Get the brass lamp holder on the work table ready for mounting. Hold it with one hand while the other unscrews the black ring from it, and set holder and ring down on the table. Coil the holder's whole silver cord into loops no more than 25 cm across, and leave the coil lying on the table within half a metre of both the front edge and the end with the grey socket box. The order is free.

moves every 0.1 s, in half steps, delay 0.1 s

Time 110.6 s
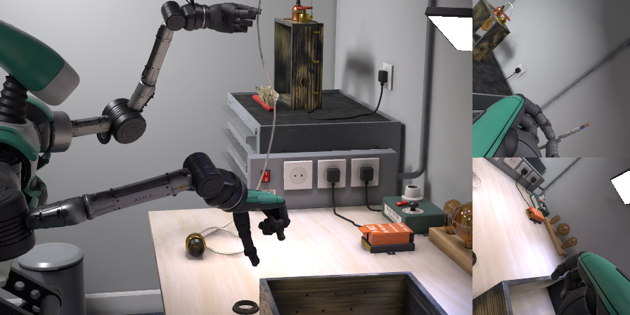C514 R514628588533594507557474578048t515504625i515590625m507543574r491540566l479539559e408603540 L516535747594506467467498406000t517463607i519448609m506455563r490457556l478458551e425605763

L526514443497536503500t501492496i502508495
L528532447499538507500t501490495i502510494
L525540442499538507500t501489494i502511493
L517548432499538510500t501490494i502510493
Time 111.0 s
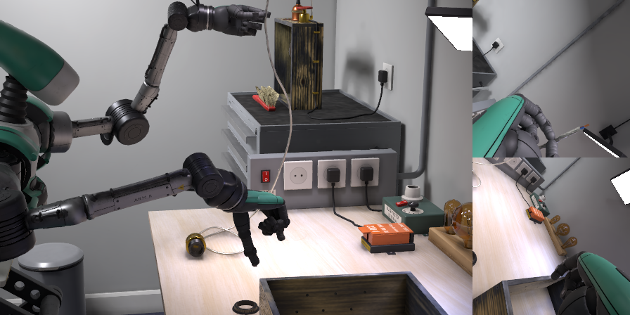C514 R514628588532594507557474578048t515504625i515590625m507543574r491540566l479539559e408603540 L521539731581508442442494419000t517463607i519448609m506455563r490457556l478458551e428607759

L505552427499536513500t501491495i501509494
L489552424499532513500i501509494
L477554424499528513500t501489494i501510493
L461554429501522514500t501488493i501511492e496528502
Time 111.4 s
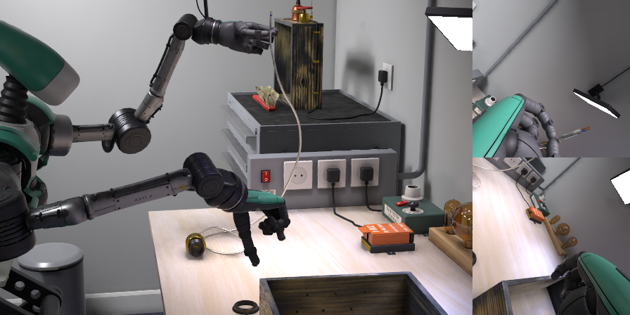C514 R515628588533594507557474578048t515504625i515590625m507543574r491540566l479539559e408603540 L521549716565513425426489434000t518463607i521449609m506455563r490457556l478458551e429612757

L449552437502514515500t501486492i502513491e491526508
L436552449503508518500t502485491i503514490
L425552458503504521500t503483489i504515488
L420554470504500525500
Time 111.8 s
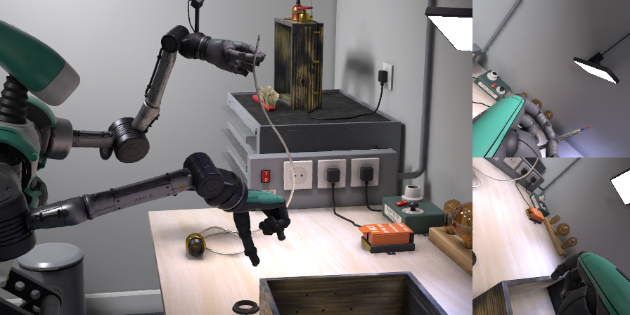C514 R515628588533594507557474578048t515504625i515590625m507543574r491540566l479539559e408603540 L510561702554520418421480442000t517463607i519449609m506455563r490457556l478458551e427618757

L419554480505498528500
L419554495506498529500
L421552505506498529500e482502524
L436540513504498525500e478492531
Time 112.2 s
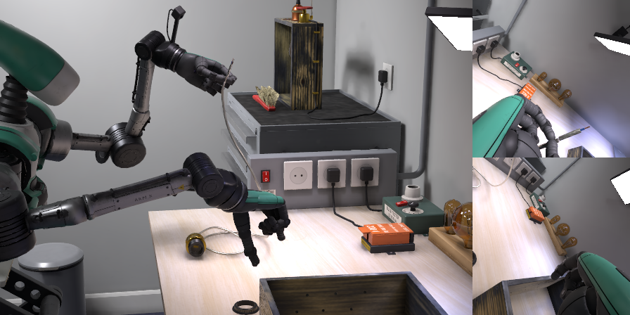C514 R514628588532594507557474578048t515504625i515590625m507543574r491540566l479539559e408603540 L492573698550532420426467441000t517463607i519449609m506455563r490457556l478458551e425621760

L456528514504500520500e478484534
L478514510e486486522
L495504503502500504500
L500498500t502485491i503514490
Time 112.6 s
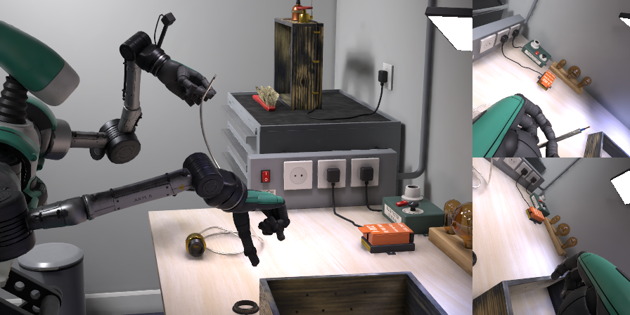C514 R514628588533594507557474578048t515504625i515590625m507543574r491540566l479539559e408603540 L482580700546541421432459439000t517463607i519449609m506455563r490457556l478458551e420620766

Lt501490494i502510493
Lt501492496i502508495
hold
L499498502
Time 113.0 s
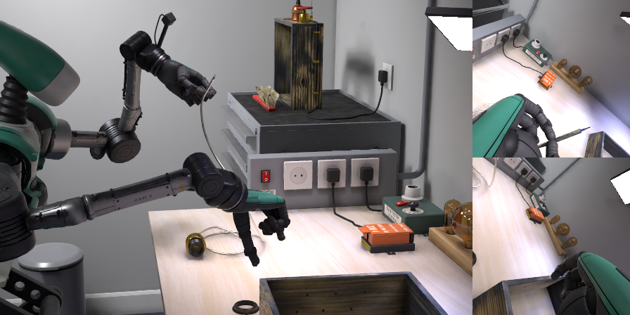C514 R514628588533594507557474578048t515504625i515590625m507543574r491540566l479539559e408603540 L482580700546541421432459439000t517463607i519449609m506455563r490457556l478458551e421620766

Lt501491495
hold
hold
hold
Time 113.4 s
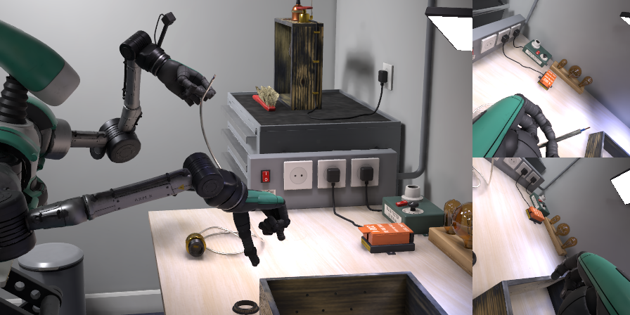C514 R514628588533594507557474578048t515504625i515590625m507543574r491540566l479539559e408603540 L482580700546541421432459439000t517463607i519448609m506455563r490457556l478458551e421619766

L500502500
L498516499500498506500e491496511
L501536498501494511500e483492520
L503558505501490517500e481504518
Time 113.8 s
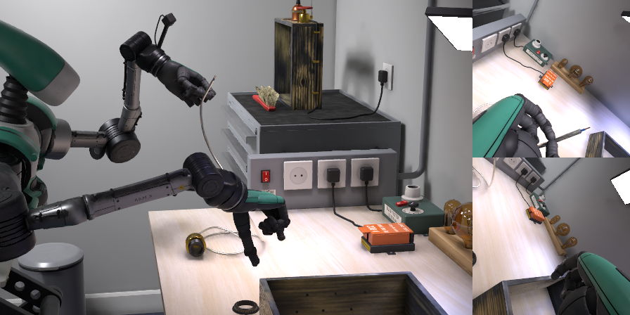C514 R515628588533594507557474578048t515504625i515590625m507543574r491540566l479539559e408603540 L482582700546543422434458438000t517463607i519448609m506455563r490457556l478458551e419619768

L504576517503488521500
L503580532503488521500
L503572545501490517500
L502560561501492511500
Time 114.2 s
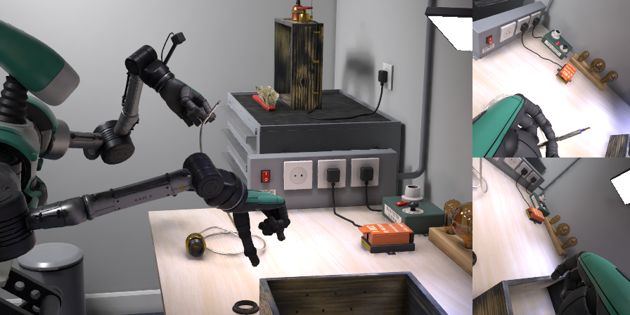C514 R515628588532594507557474578048t515504625i515590625m507543574r491540566l479539559e408603540 L483596704546549426445451433000t517463607i519448609m506455563r490457556l478458551e415622771

L503550572501494508500
L505540579503494505500
L505532582503494503500
L507528583503494500500i502509494
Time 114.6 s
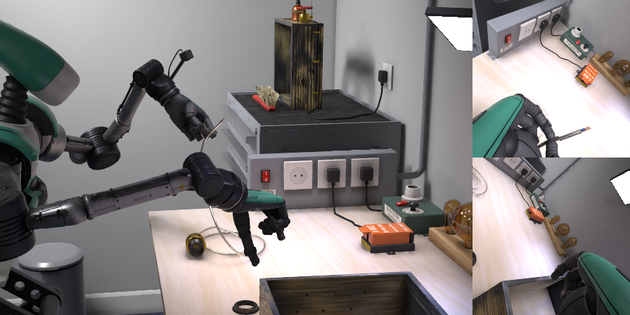C514 R514628588533594507557474578048t515504625i515590625m507543574r491540566l479539559e408603540 L484609721547553429452448429000t517463607i519448609m506455563r490457556l478458551e400628779

L511524584504494498500i502508494e442496529
L515522585505496497500e449498522
L520520584508496494500e460508512
L525522581508496491500
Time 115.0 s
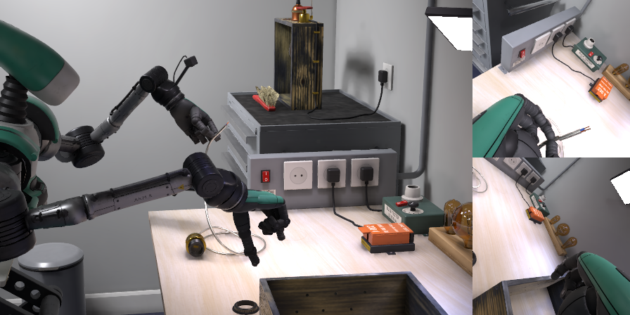C514 R514628588533594507557474578048t515504625i515590625m507543574r491540566l479539559e408603540 L487614739550554432454451427000t517463607i519448609m506455563r490457556l478458551e390629784

L533524577508498491500t501490494i502510493
L543530570511498488500t501491495i502509494
L549538559512500486500t501489494i502510493
L557544545513504488500t501487493i502512492
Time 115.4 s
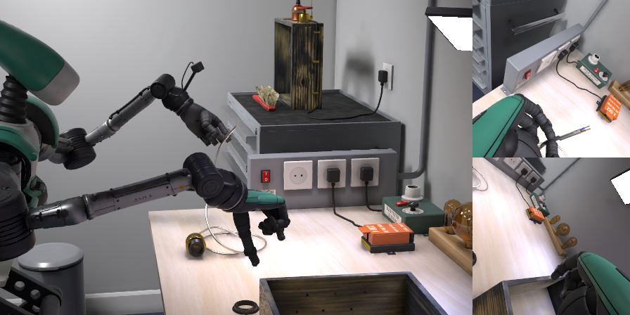C514 R514628588533594507557474578048t515504625i515590625m507543574r491540566l479539559e408603540 L495620755555554436451459423000t517463607i519448609m506455563r490457556l478458551e386631784

L564550530514508491500t502486492i503513491
L562552514512516495500t502485491i503514490
L557554502511524499500t502483489i503516488
L548550494511530502500
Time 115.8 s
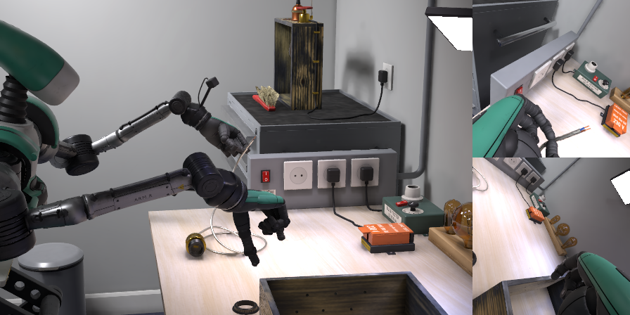C514 R515628588533594507557474578048t515504625i515590625m507543574r491540566l479539559e408603540 L508632761551558436441469425000t517463607i519448609m506455563r490457556l478458551e393634780

L540544490513534506500
L533538487515534508500
L530534481513532509500
L526530480516532509500
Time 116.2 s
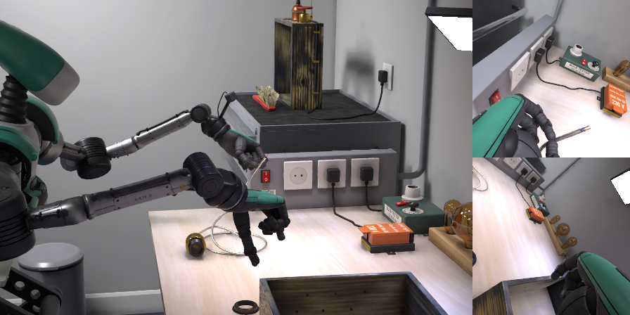C514 R514628588533594507557474578048t515504625i515590625m507543574r491540566l479539559e408603540 L515641758531566431425472440000t517463607i520449609m506455563r490457556l478458551e403634775

L523526480519530509500
L520524477520530510500
L520522475520530510500
L518520473522528509500
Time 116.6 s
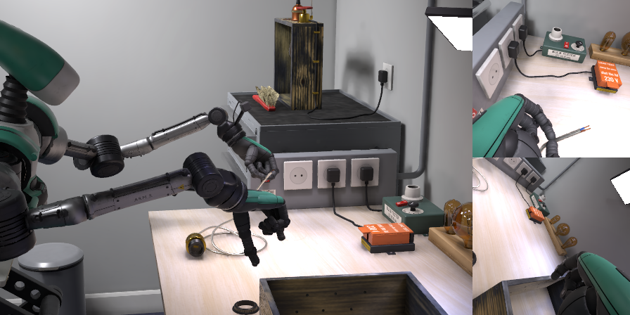C514 R514628588533594507557474578048t515504625i515590625m507543574r491540566l479539559e408603540 L519648754510576436415473455000t517463607i520449609m506455563r490457556l478458551e413630769

L517520472525526508500
L512516471525526508500
L512514468526526507500
L509514465527526505500
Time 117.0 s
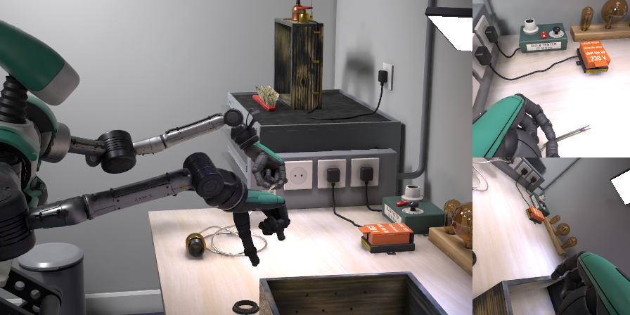C514 R514628588533594507557474578048t515504625i515590625m507543574r491540566l479539559e408603540 L522652749495585448409474467000t517463607i520449609m506455563r490457556l478458551e419627765

L509512463527526503500t502485490i503514489
L507510461527524503500t502486491i503513490
L505508461528522501500t501490495i502509494r500499499
L504506469524518500500t501491495i502508494
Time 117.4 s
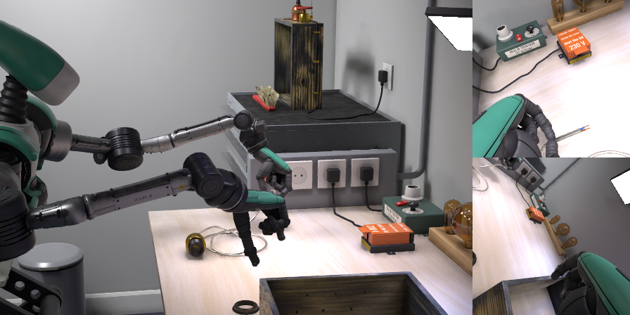C514 R514628588533594507557474578048t515504625i515590625m507543574r491540566l479539559e408603540 L523655742484593468405477481000t517463607i519449609m506455563r490457556l478458551e425624759

L503504479516514500500
L501502490
L500500497
hold
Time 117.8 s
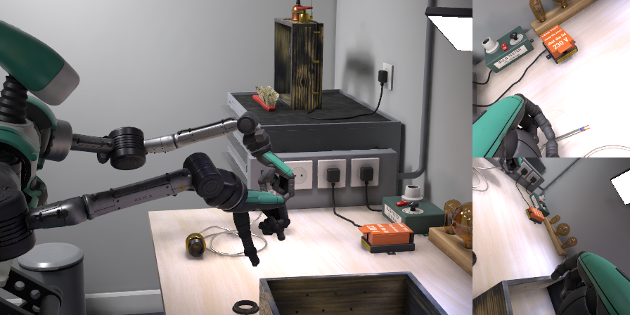C514 R514628588533594507557474578048t515504625i515590625m507543574r491540566l479539559e408603540 L524656738481596481403479488000t517463607i519448609m506455563r490456555l478458551e427623756

hold
hold
hold
L495498496504508498500
L494498489507516498500
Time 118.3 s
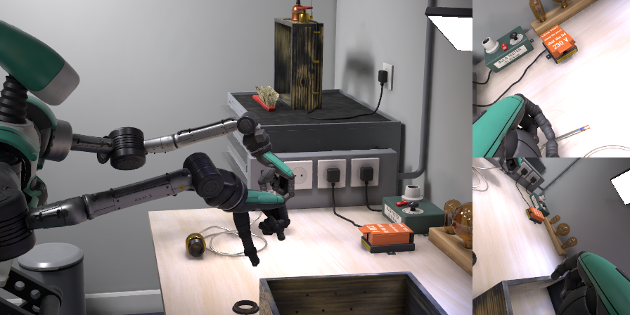C514 R514628588533594507557474578048t515504625i515590625m507543574r491540566l479539559e408603540 L524656737481596481403479488000t517463607i519448609m506455563r490456555l478458551e427623756

L490498484510526498500
L489498479513532498500
L487498478514534496500
L486498477512536495500
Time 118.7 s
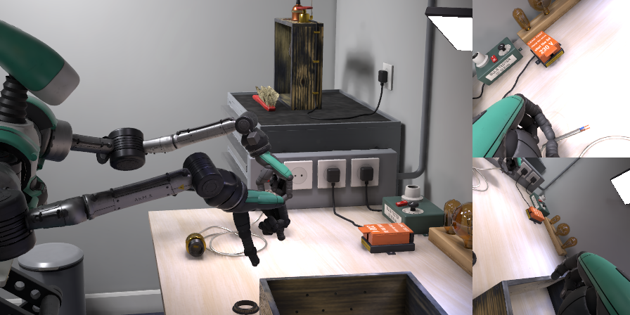C514 R514628588533594507557474578048t515504625i515590625m507543574r491540566l479539559e408603540 L522656734481598493402481507000t517463607i519448609m506455563r490456555l478458551e427624756

L486498477508538494500
L483498477505538494500e492502512
L481496476504538495500
L480496474502538494500
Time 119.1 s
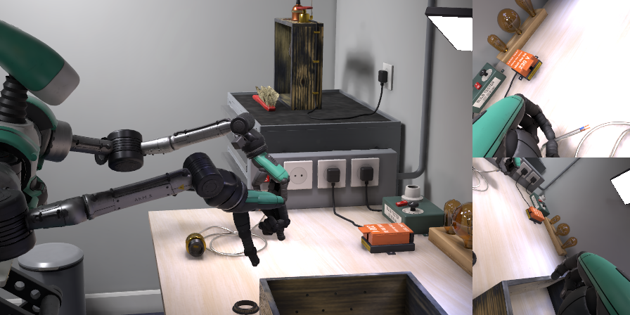C514 R515628588533594507557474578048t515504625i515590625m507543574r491540566l479539559e408603540 L518656730485599504407484533000t517463607i519448609m506455563r490456555l478458551e425624758

L476498473501538496500
L471498475500538497500
L464496474497538497500
L456496472496536499500
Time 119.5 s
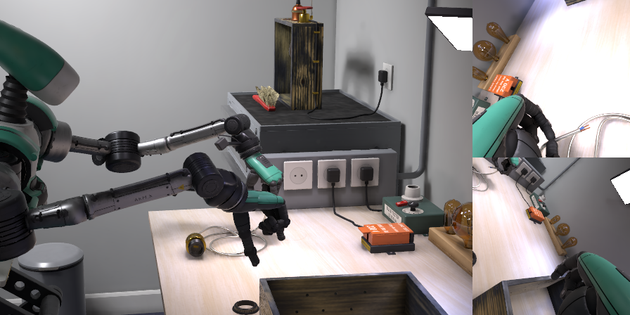C514 R514628588533594507557474578048t515504625i515590625m507543574r491540566l479539559e408603540 L514656725489599508417486555000t517463607i519448609m506455563r490456555l478458551e423626760

L446498471496536499500t501490494i502510493
L437502471497534497500t501488493i502511492
L428508479496526499500t502487492i503513491
L426516491494516500500t502485491i503514490
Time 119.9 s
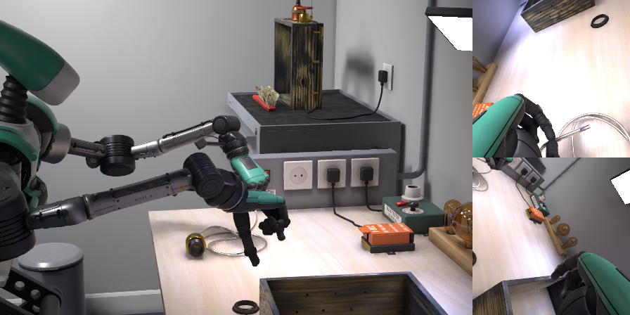C514 R515628588532594507557474578048t515504625i515590625m507543574r491540566l479539559e408603540 L501655718495600508437490577000t518462607i520448609m506455563r490456555l478458551e416631766

L440532514496498502500t502484490i503515489
L462544534497480503500t502483489e446512537
L486546541499468502500
L504542538501462498500t502485491i503514490
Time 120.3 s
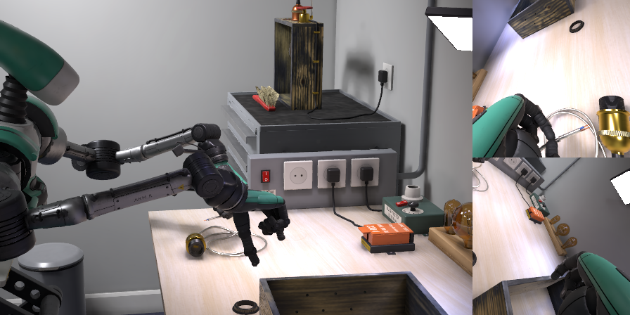C514 R514628588533594507557474578048t515504625i515590625m507543574r491540566l479539559e408603540 L491661721494600506435492575000t517462607i519449609m506455563r490456555l478458551e407634772

L515536532501462498500t501490494i502510493
L519530524500462500500t501492496i502508495
L524524518500462500500
L526516512500462500500
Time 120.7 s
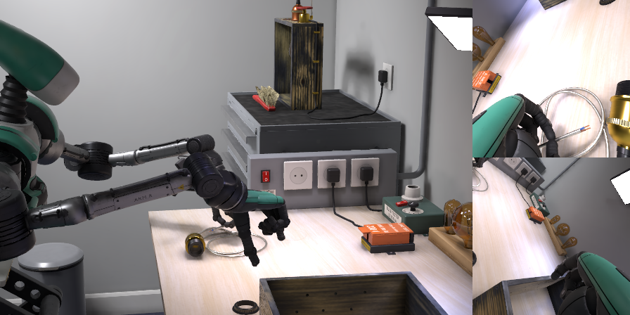C514 R514628588533594507557474578048t515504625i515590625m507543574r491540566l479539559e408603540 L494670728493600504415492551000t517463607i519448609m506455563r490456555l478458551e402637774

L527514508500460500500t501491495i502509494
L529512504500460500500i502508494
L528510501501462498500i502509494
L530508500501462498500t501489494i502510493
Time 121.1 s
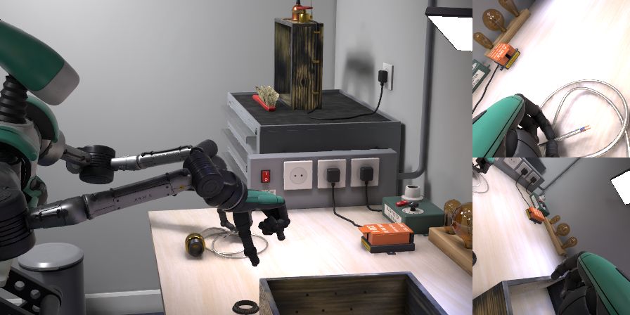C514 R514628588533594507557474578048t515504625i515590625m507543574r491540566l479539559e408603540 L499673729492600502404491528000t517463607i519448609m506455563r490456555l478458551e404638771

L531506498500462500500t501490495
L532506497500462500500t501491495i502509494
L531506495501462498500t501489494i502511493
L531506495501464498500t501488493i502512492
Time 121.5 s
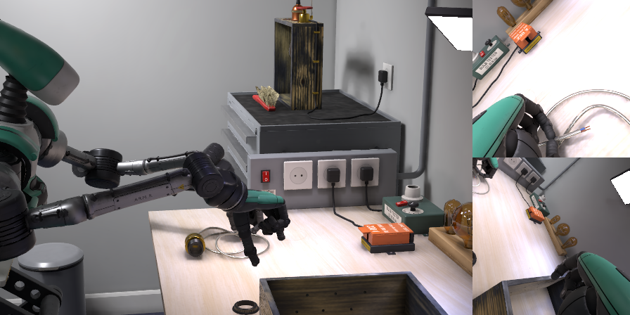C514 R514628588533594507557474578048t515504625i515590625m507543574r491540566l479539559e408603540 L507675729491600499400491496000t517463607i519448609m506455563r490456555l478458551e411640764

L525504496500470500500t502486492i503513491
L517502496500480500500t502487492i503512491
L507500498501490498500t501489493i502511492
Lt501492495i502508494
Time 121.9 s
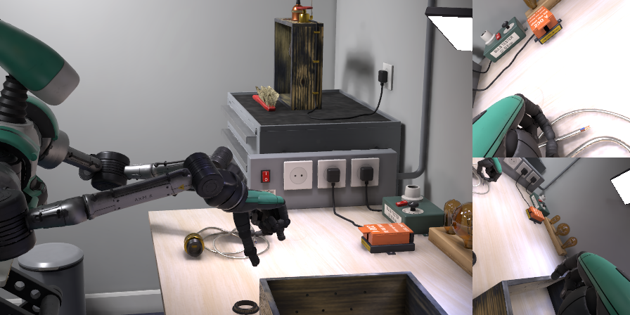C514 R515628588533594507557474578048t515504625i515590625m507543574r491540566l479539559e408603540 L511676728492600498403491477000t517462607i519448609m506455563r490456555l478458551e415640760

hold
L500498500500500500500
hold
Lt501492496i502508495r500500501
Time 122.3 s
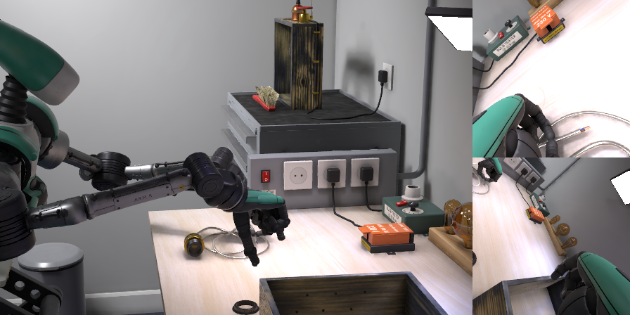C514 R514628588533594507557474578048t515504625i515590625m507543574r491540566l479539559e408603540 L511676728492600498403492476000t517463607i519448609m506455563r490456555l478458551e415640760

Lt500500499i500498498m500500502r500502502l500501501
L500498500t499513503i498483501m500501507r500504505l501502505
L500496500t498522502i497474501m500500507r500501506l501503506
L500494500m500501505r500501505l501501507
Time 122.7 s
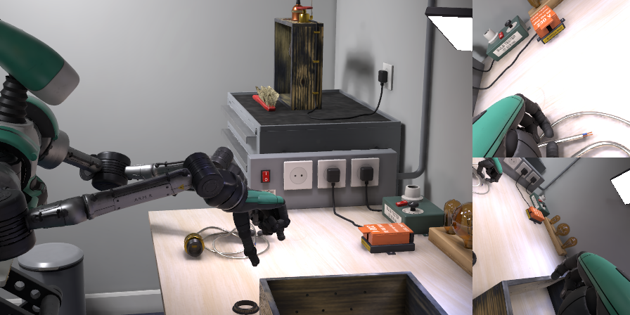C514 R514628588533594507557474578048t515504625i515590625m507543574r491540566l479539559e408603540 L511676728492600498403492476007t517469608i518439609m506456567r490460559l478460554e415640760

L499492502i498487500m500500506
L499490502t500504499r500500502
L500490500r500500502l500500501
L498490499r500500502
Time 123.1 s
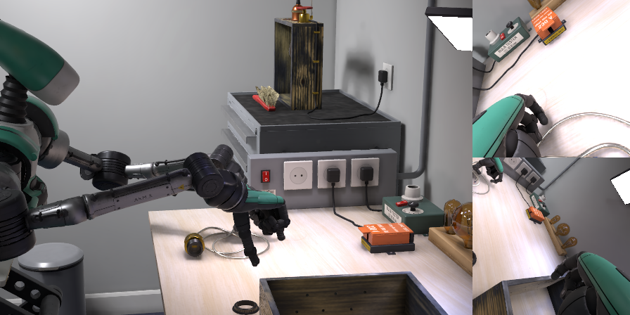C514 R514628588533594507557474578048t515504625i515590625m507543574r491540566l479539559e408603540 L511674728492600498403492476031t516485608i515421609m506456574r490459563l479461559e415640760

L498490499r500500502
L500488500r500500502
L500488500
L500488500
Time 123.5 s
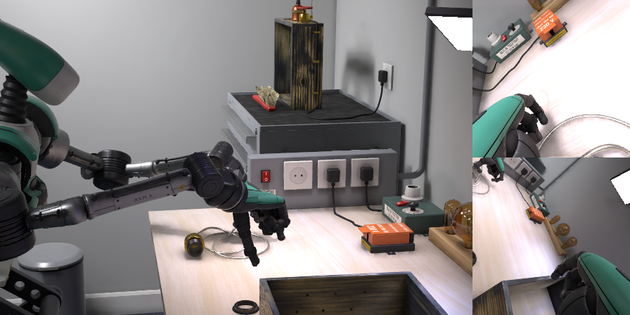C514 R514628588533594507557474578048t515504625i515590625m507543574r491540566l479539559e408603540 L511672728492600498403492476032t516485608i515421609m506456574r490460566l479461559e416639760

L500488500
L500492500e503492505
L499496502
L499498502
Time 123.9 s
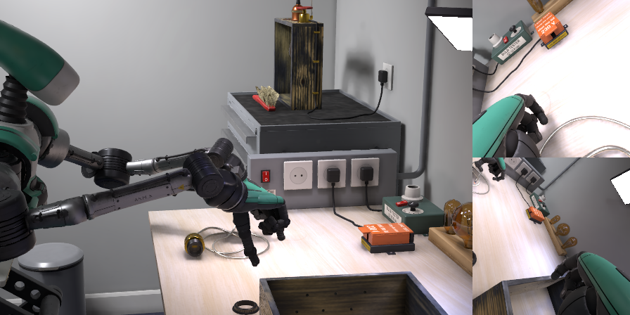C514 R514628588533594507557474578048t515504625i515590625m507543574r491540566l479539559e408603540 L512670728492600498403492476032t516485608i515421609m506456574r490460566l479461559e416638761

hold
hold
L499480502
L496458505
L491434511
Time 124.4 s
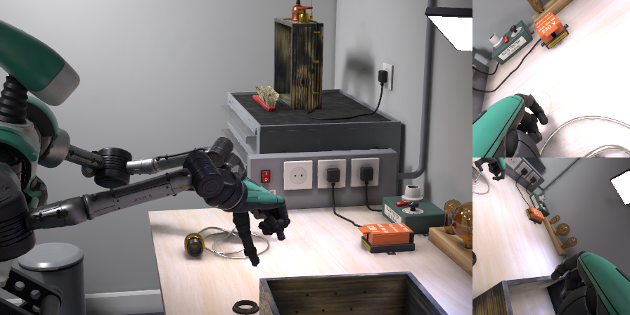C514 R515628588533594507557474578048t515504625i515590625m507543574r491540566l479539559e408603540 L511667728492600498403492476032t516485608i515421609m506456574r490460566l479461559e417636761

L485420517500496500500
L480414525500490500500
L475416534499484502500
L470422540499482502500
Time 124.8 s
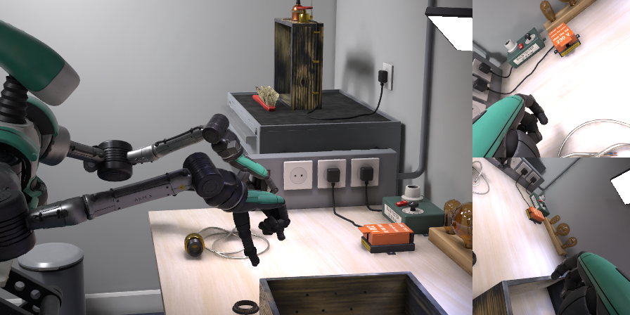C514 R514628588533594507557474578048t515504625i515590625m507543574r491540566l479539559e408603540 L508650733492600498405492471032t516485608i515421609m506456574r490460566l479461559e417631765

L466428545500482500500
L462432549500482500500e486470528
L457436552500482503500
L455440557500484503500
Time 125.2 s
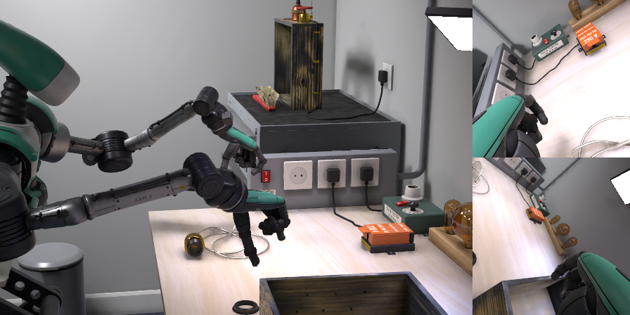C514 R514628588532594507557474578048t515504625i515590625m507543574r491540566l479539559e408603540 L502637741493600497409492460032t516485608i515421609m506456574r490460566l479461559e415627769

L454446558500486500500
L451450561500486500500
L451456561502486501500e461466538
L461466551500488503500e464464535
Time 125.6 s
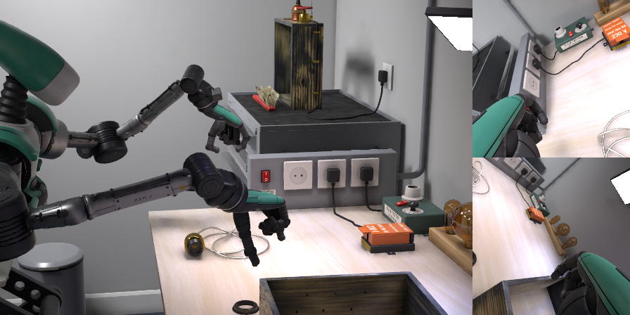C514 R515628588532594507557474578048t515504625i515590625m507543574r491540566l479539559e408603540 L492625754493600496414492450032t516485608i515421609m506456574r490460566l479461559e410622775

L471476536499492502500e472472526
L485490517e484486512
hold
hold
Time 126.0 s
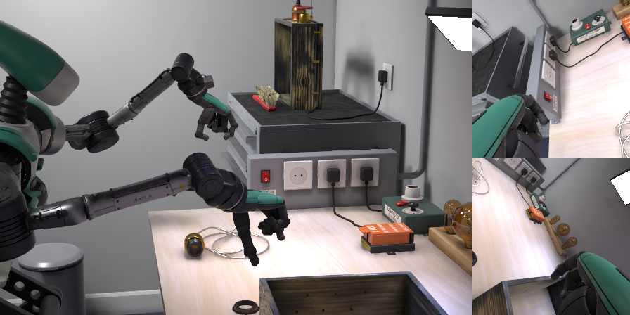C514 R514628588533594507557474578048t515504625i515590625m507543574r491540566l479539559e408603540 L485620762493600495417491445032t516485608i515421609m506456574r490460566l479461559e404616781

hold
hold
hold
hold
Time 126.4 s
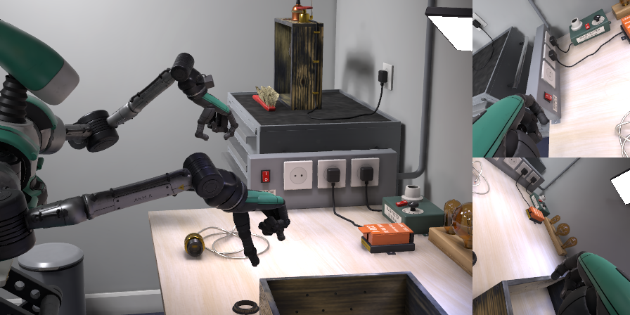C514 R514628588532594507557474578048t515504625i515590625m507543574r491540566l479539559e408603540 L486620762493600495417491445032t516485608i515421609m506456574r490460566l479461559e404616781

hold
hold
hold
hold
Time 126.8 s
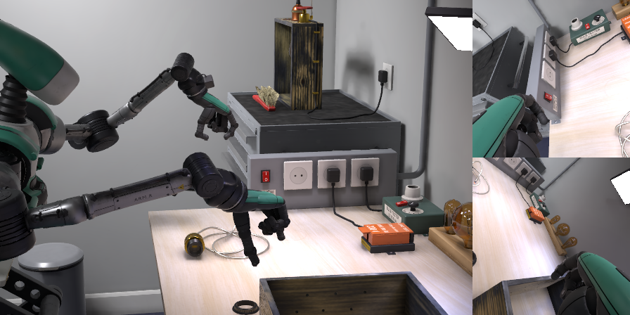C514 R514628588533594507557474578048t515504625i515590625m507543574r491540566l479539559e408603540 L486620762493600495417491445032t516485608i515421609m506456574r490460566l479461559e404616781

hold
hold
hold
hold
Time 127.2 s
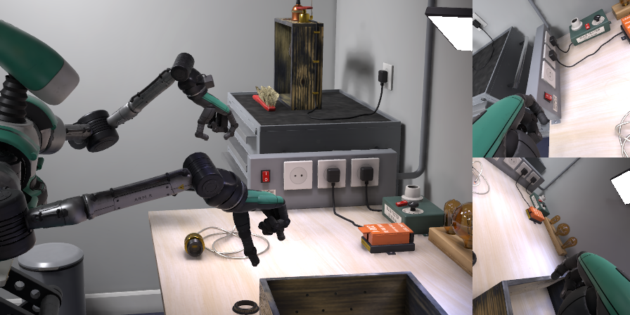C514 R514628588533594507557474578048t515504625i515590625m507543574r491540566l479539559e408603540 L486620762493600495417491445032t516485608i515421609m506456574r490460566l479461559e404616781

done
